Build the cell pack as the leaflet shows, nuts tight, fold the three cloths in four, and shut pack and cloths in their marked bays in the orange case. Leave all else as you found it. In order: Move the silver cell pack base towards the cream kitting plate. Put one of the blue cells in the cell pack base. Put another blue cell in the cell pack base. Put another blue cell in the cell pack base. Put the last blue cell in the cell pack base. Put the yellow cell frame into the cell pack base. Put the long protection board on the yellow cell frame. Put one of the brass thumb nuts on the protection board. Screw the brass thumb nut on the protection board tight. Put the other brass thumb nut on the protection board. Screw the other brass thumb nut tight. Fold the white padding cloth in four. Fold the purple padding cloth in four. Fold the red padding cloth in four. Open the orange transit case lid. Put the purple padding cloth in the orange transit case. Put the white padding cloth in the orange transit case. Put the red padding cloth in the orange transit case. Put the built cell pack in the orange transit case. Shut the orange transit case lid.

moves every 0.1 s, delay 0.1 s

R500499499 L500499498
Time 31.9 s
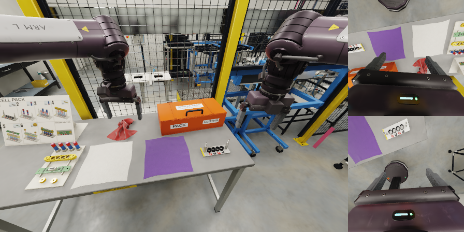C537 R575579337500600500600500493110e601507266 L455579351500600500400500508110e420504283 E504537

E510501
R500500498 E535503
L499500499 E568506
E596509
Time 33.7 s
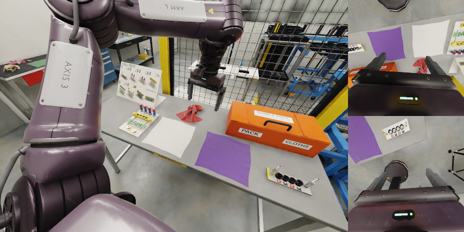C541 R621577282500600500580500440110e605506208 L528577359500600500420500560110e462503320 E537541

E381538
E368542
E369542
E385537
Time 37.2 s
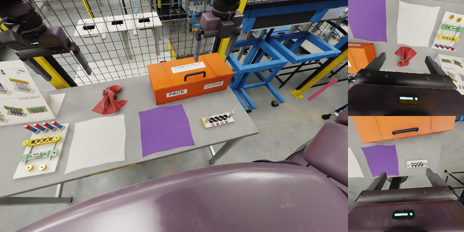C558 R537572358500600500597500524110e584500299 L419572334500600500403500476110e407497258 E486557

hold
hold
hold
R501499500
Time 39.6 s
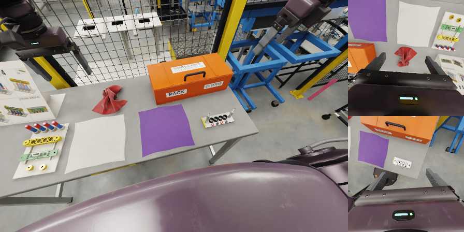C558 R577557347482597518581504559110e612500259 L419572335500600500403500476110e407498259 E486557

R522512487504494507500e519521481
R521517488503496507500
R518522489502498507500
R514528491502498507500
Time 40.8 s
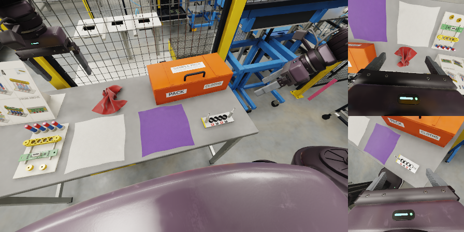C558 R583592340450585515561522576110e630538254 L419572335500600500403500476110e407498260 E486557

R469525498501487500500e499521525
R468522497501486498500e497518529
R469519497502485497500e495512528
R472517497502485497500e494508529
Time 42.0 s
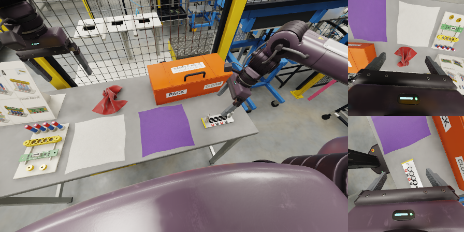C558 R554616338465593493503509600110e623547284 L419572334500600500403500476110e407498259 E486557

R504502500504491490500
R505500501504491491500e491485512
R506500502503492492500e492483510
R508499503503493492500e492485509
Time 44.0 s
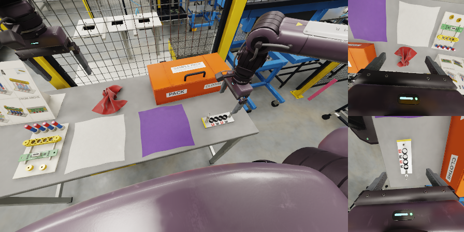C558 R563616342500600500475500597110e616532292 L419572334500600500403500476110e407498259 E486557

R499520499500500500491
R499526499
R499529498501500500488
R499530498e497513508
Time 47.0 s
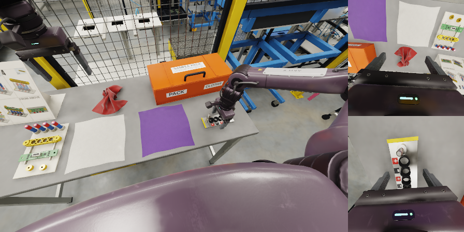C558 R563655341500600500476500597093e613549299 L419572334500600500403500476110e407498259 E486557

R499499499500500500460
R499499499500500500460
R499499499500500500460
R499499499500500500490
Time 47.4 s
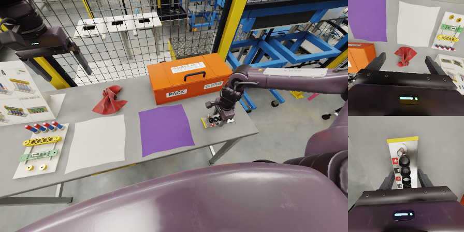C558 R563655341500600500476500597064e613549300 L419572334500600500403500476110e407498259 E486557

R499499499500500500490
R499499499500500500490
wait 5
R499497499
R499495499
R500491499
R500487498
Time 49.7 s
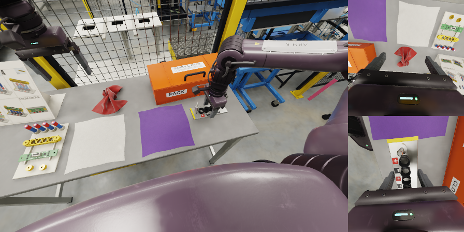C558 R543628339500600500475500597064e605537306 L419572334500600500403500476110e407498259 E486557

R460493492e467488519
R459497492e465494519
R458498492
R458498492
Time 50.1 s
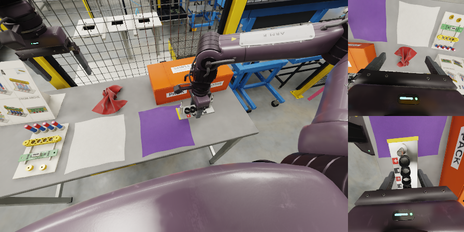C558 R525625336500600500475500597064e591531314 L419572334500600500403500476110e407498259 E486557

R458498492e462497514
R459499491e458490510
R459499491e457492508
R460498492e460496506
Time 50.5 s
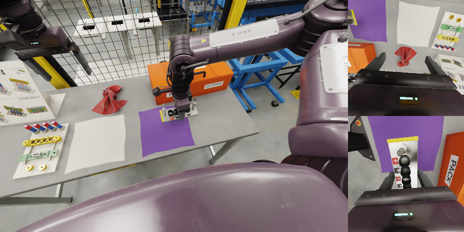C558 R507625333500600500475500597064e574529320 L419572334500600500403500476110e407498259 E486557

R464498493
R470498494
R479498495
R488498497
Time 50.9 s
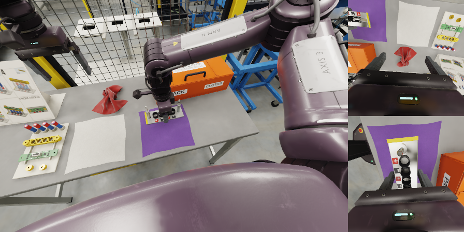C558 R491625330500600500475500597064e559528322 L419572334500600500403500476110e408498259 E486557

R495499498
hold
hold
hold
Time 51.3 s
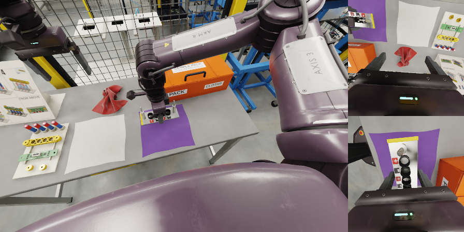C558 R487625330500600500475500597064e556529322 L419572334500600500403500476110e407498259 E486557

R501498499
hold
R502498499
hold
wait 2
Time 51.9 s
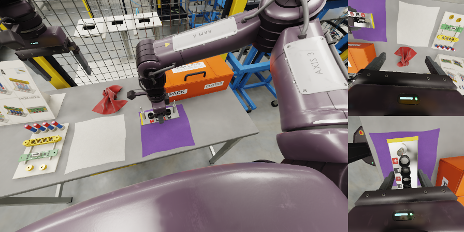C558 R487625330500600500475500597064e556529322 L419572334500600500403500476110e407498259 E486557

E506499
E526496
E554492
E586488
E615484
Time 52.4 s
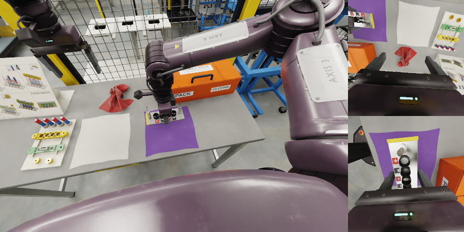C557 R497625331500600500485500599064e564529316 L429572342500600500401500485110e410498267 E491557

E637480
E650478
E654478
E647479
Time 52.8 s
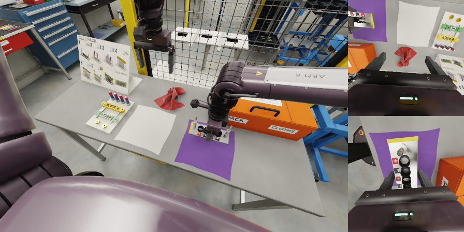C552 R556627314500600500547500588064e602531261 L509574363500600500412500547110e449500315 E528551

E631481
E607485
E576489
hold
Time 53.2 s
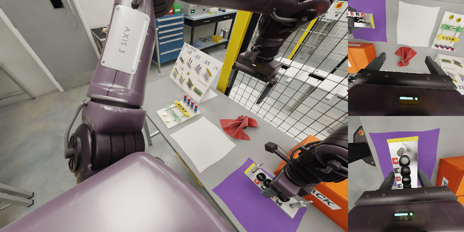C547 R590628276500600500584500554064e604532208 L572575342500600500446500584110e497501329 E557547

hold
hold
hold
hold
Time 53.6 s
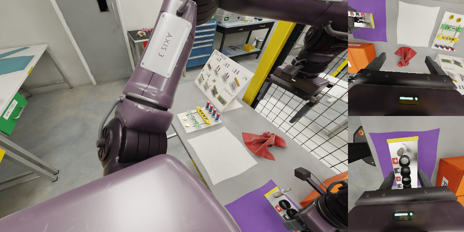C546 R595629262500600500591500541064e599533193 L588576330500600500459500591110e511501329 E566546

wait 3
B500503500
B500508500
B500514500
B500519500
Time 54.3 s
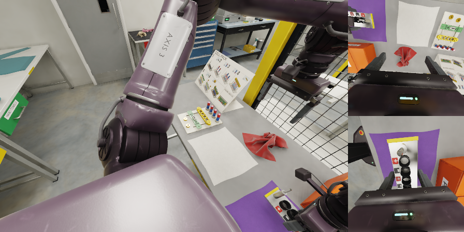C546 R595629263500600500591500541064e599533195 L588576330500600501459499591110e511501331 E566546

B500523500
B500527500
B500532500
B501537500
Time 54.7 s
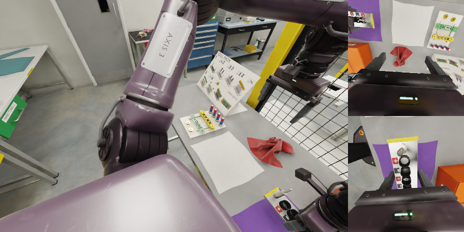C546 R595629262500600500591500541064e599533193 L588576330500600500459500591110e511501329 E566546

B501540500
B500544500
B500548500
B500551500
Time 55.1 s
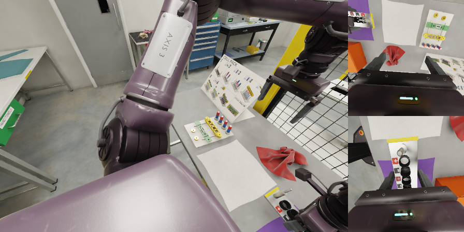C546 R595629262500600500591500541064e599533193 L588576330500600500459500591110e511501329 E566546

B500553500
B500556500
B501559500
B501560500
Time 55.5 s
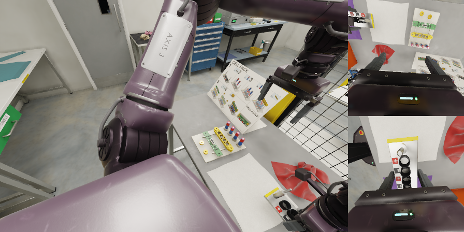C546 R595629262500600500591500541064e599533194 L588576330500600500459500591110e511501329 E566546

B500562500
B500563500
B501564500
B501565500
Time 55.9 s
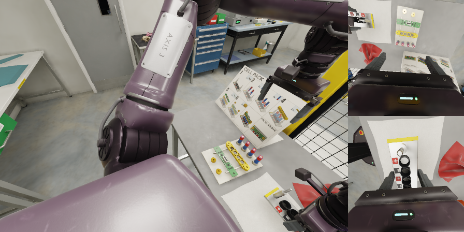C546 R595629262500600500591500541064e599533193 L588576330500600500459500591110e511501329 E566546

B500564500
B500564500
B500563500
B500562500
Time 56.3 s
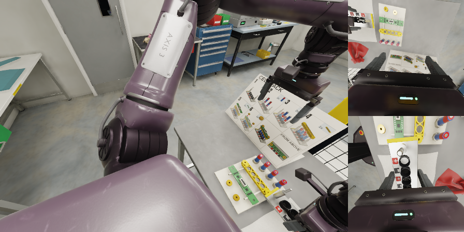C546 R595629262500600500591500541064e598533196 L588576330500600500459500591110e510501332 E566546

B501560500
B501558500
B500556500
B500554500
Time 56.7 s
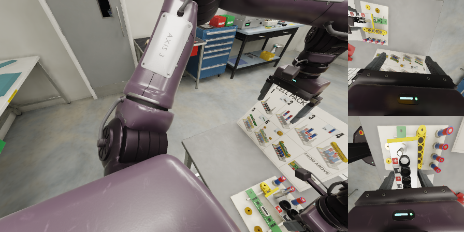C546 R595629262500600500591500541064e600533193 L588576330500600500459500591110e512501328 E566546

B500550500
B500547500
B500544500
B501540500
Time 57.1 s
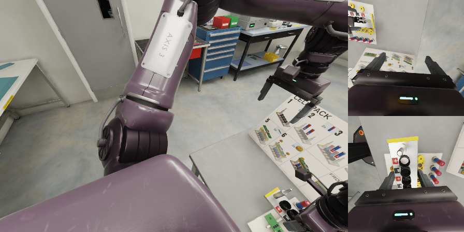C546 R595629262500600500591500541064e600533192 L588576330500600500459500591110e512501328 E566546

B501535500
B500531500
B500527500
R499498497 B500522500
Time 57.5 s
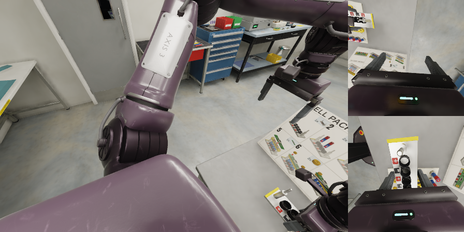C546 R595629262500600500591500541064e600533192 L588576330500600500459500591110e512501328 E566546

B500517500
B500512500
B500507500
hold
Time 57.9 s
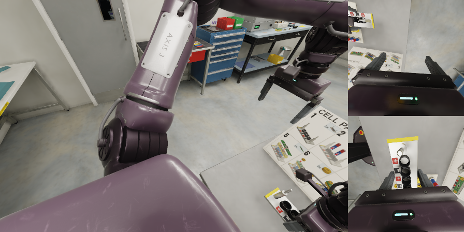C546 R595629262500600500591500541064e600533192 L588576330500600500459500591110e512501328 E566546

hold
hold
hold
hold
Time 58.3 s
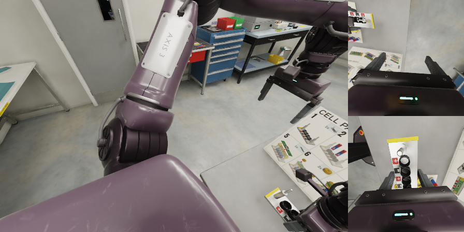C546 R595629262500600500591500541064e599533193 L588576330500600500459500591110e511501329 E566546

hold
hold
hold
hold
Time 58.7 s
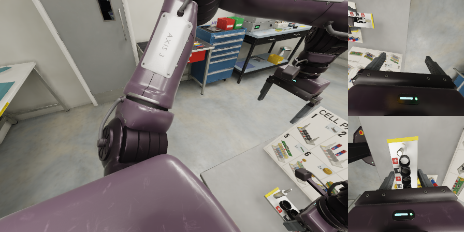C546 R595629262500600500591500541064e599533193 L588576330500600500459500591110e511501329 E566546

E492501
E471503
E440506
E407509
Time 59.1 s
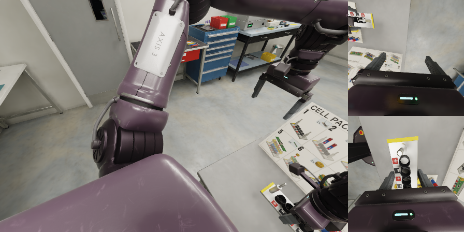C547 R591629272500600500586500551064e603532204 L577576339500600500450500587110e501501329 E560546

E379512
E360513
E352514
E355514
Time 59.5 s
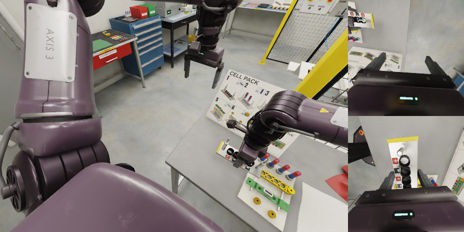C549 R562628309500600500553500585064e604531254 L517575361500600500415500553110e455500317 E532549

E369513
E393510
E425507
hold
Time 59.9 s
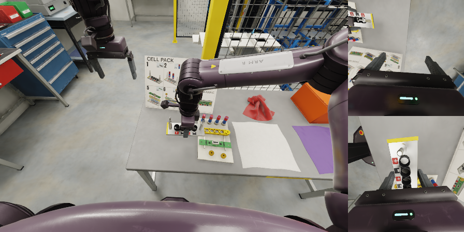C553 R508627330500600500496500600064e574530308 L442574348500600500400500497110e415499277 E498552

hold
hold
hold
hold
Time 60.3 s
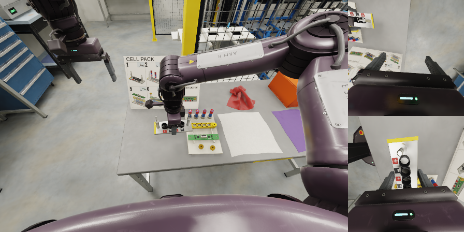C553 R502627330500600500490500600064e569530312 L435574344500600500400500491110e412499272 E494553

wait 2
R498499498
R494501498
R489503498
R484505497
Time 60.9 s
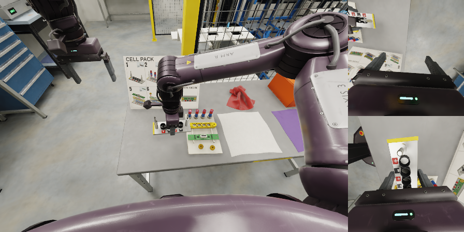C553 R500627330500600500490500600064e568531312 L435574344500600500400500491110e412499272 E494553

R480506496
R478508496
R479510497
R482511497
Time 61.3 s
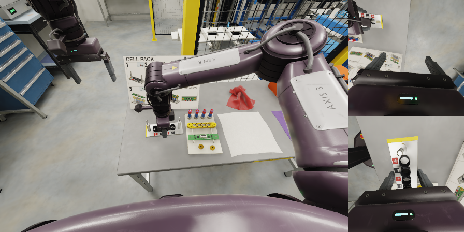C553 R491631329500600500490500600064e559534314 L435574344500600500400500491110e412499272 E494553

R488515497
R494519498
R498523498
R500524499e491513501
